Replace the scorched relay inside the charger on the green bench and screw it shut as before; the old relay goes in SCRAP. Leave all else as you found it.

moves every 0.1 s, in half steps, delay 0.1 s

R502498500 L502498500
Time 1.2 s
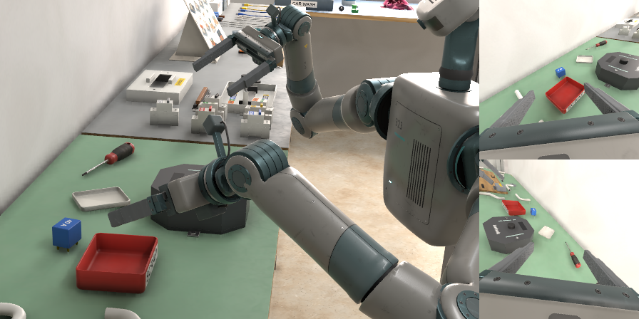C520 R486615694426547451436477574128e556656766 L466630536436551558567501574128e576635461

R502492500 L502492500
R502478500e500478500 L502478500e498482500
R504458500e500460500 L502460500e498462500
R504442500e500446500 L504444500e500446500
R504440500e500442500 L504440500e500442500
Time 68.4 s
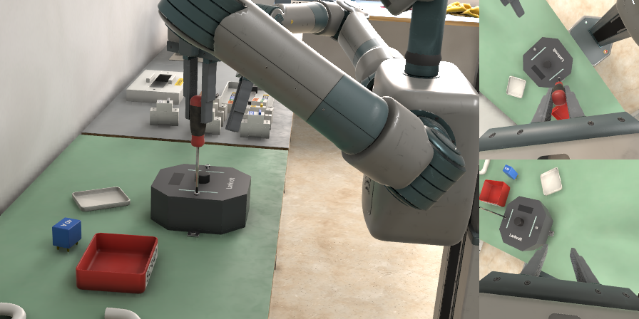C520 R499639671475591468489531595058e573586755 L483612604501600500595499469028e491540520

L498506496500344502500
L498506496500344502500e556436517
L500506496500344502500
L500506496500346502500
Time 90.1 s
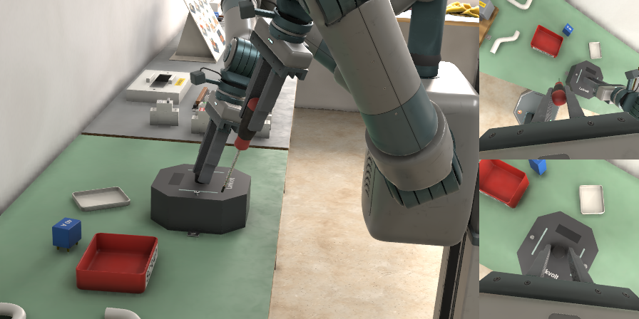C520 R484650623470595492473500596044e508561709 L508603572471594518458471586028e529525477

R502498500500500500460
R502498500500500500460
R502498500500500500460
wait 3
R502498500500500500490
R502498500500500500490
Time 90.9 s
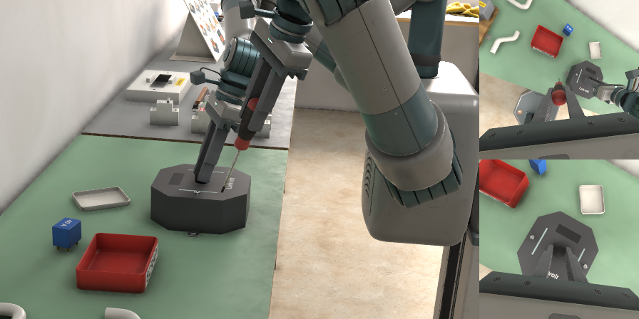C520 R484650623470595492473500596030e508561709 L508603572471594518458471586028e529525477

R502498500500500500490
R502490500
R502484500
R502482500
L504496500
R502492500
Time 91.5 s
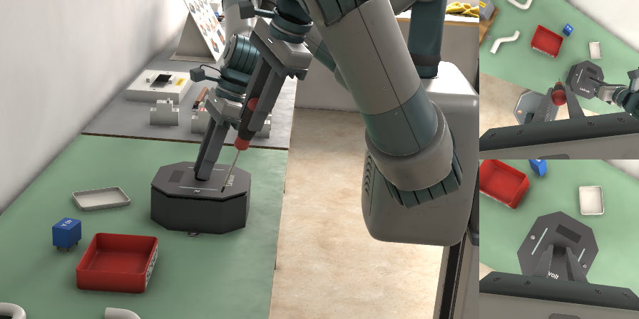C520 R484648623471595492473500596030e509559710 L508603572471594517458471586028e529525477

hold
hold
hold
R498472516
R490450537
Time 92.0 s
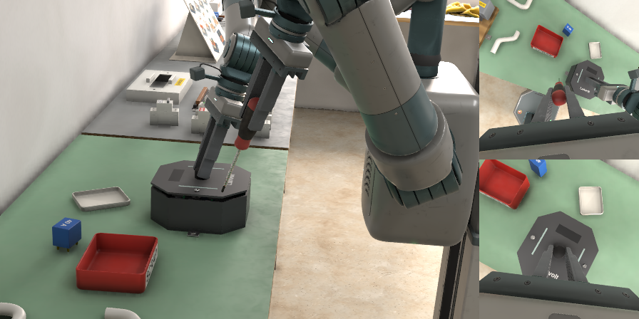C520 R484648624471595492473500596030e509559710 L508603572471594518458471586028e529525477

R477448575e575478571
R468466608e590500594
R461486630e598510601
R456496641e600522599
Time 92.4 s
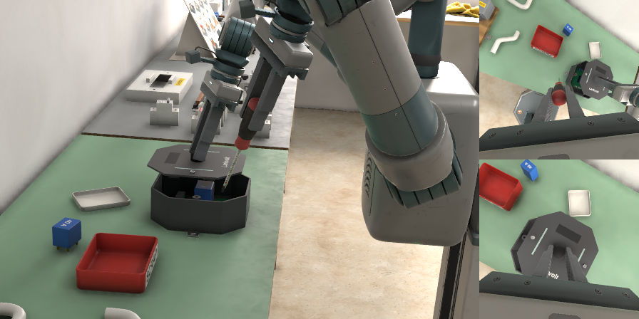C520 R480641638471595492473500596030e522558723 L508603572471594518458471586028e529525477

R454498643500502502500
R454496643
R456496643
R456500641
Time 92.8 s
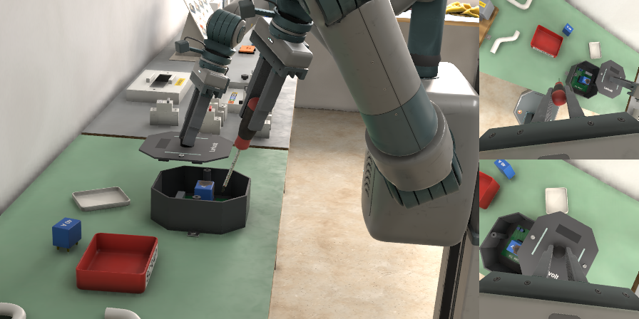C520 R472641661470595491473501596030e538564737 L508603573471594518458471586028e529525477

R460516628
R465536610e544536536
R477564573e520526520
R488584537e498512504
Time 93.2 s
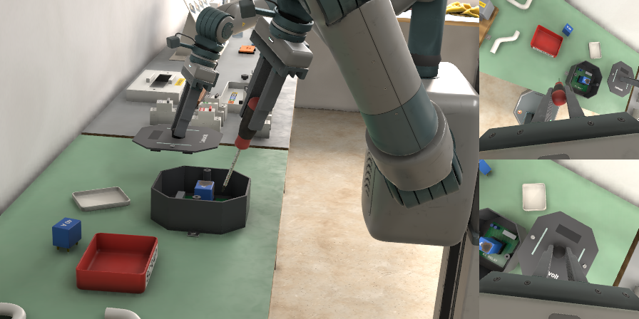C520 R466646679470595491474501596030e546570744 L508603573471594517458471586028e529525477

R497598510e481506494
R502598500e473496487
R504582498e473498487
R504562500500498500500
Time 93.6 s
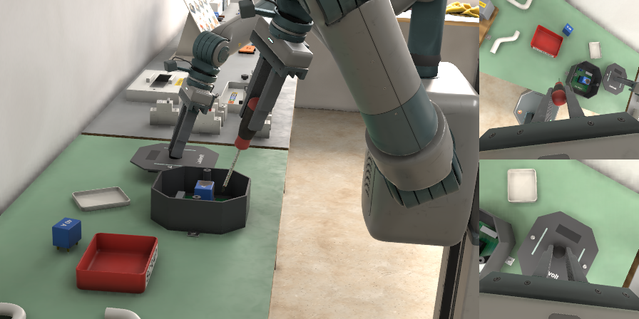C520 R465663681470595492474500597030e543571743 L508603573471594517458471586028e529525477

R504536498
R504518498
hold
hold
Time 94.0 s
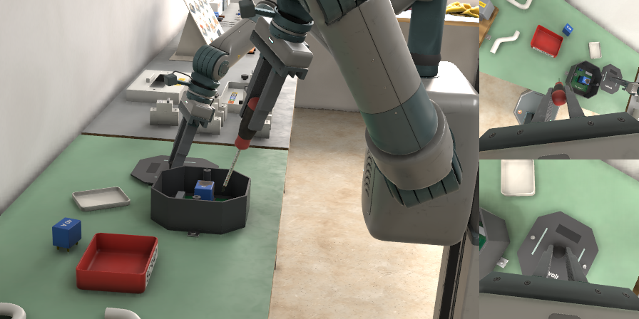C520 R466667681470595492473500596030e542571742 L508603573471594517458471586028e529525477

hold
R502500500500500500527
hold
hold
hold
